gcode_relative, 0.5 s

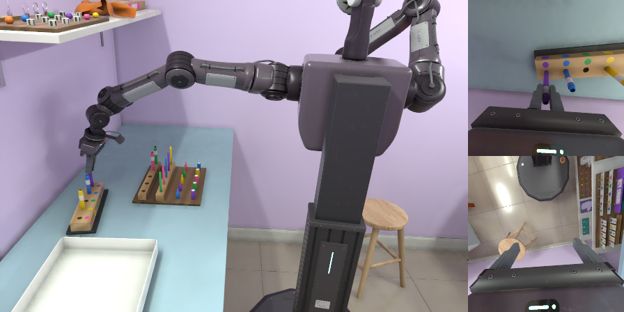R 375 -3 243, 0 0 -100, 0 100 0, 110. L 5 867 115, -3 24 -97, -99 -13 0, 13. Base. Camera -1087 207 730, 90 11 -42, 14 -99 5

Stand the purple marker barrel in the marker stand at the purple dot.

T2 G91 G1 X0.3 Y0.5 Z-21.6 A-0.1 B-0.1 C-0.1 S28.2
